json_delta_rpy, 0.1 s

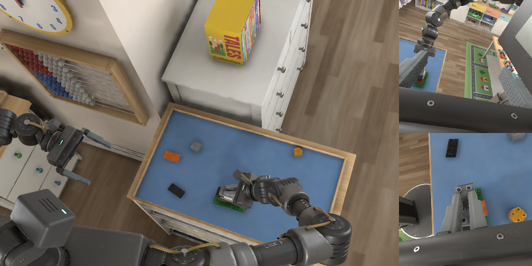R 420 -264 133, 13 70 -70, 98 -18 0, 12. L 343 58 528, -27 -92 -28, -96 24 11, 110. Camera -4 -452 1615, 38 20 -90, 16 -98 -15

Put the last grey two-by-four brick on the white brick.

{"right": {"position": {"x": 0.9, "y": -0.3, "z": 12.0}, "rotation": {"roll": -0.1, "pitch": 0.1, "yaw": -0.2}, "grip": 0.11}}
